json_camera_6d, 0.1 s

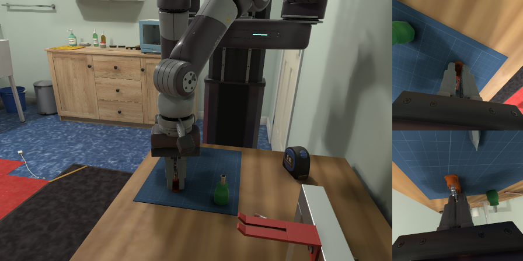R -46 78 619, 4 89 -45, 100 0 9, 5. L -44 109 591, -3 92 40, -100 0 -8, 13. Camera 353, 3 -92 -39
{"right": {"position": [-0.046, 0.078, 0.619], "rotation": [-0.078, 0.452, 0.889, 0.996, -0.003, 0.089], "gripper": 0.005}, "left": {"position": [-0.044, 0.109, 0.591], "rotation": [0.077, 0.401, -0.913, -0.997, 0.004, -0.082], "gripper": 0.013}}

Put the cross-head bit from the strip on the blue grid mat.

{"right": {"position": [-0.047, 0.077, 0.617], "rotation": [-0.078, 0.451, 0.889, 0.996, -0.004, 0.089], "gripper": 0.000}, "left": {"position": [-0.043, 0.117, 0.595], "rotation": [0.079, 0.397, -0.914, -0.996, 0.005, -0.084], "gripper": 0.000}}
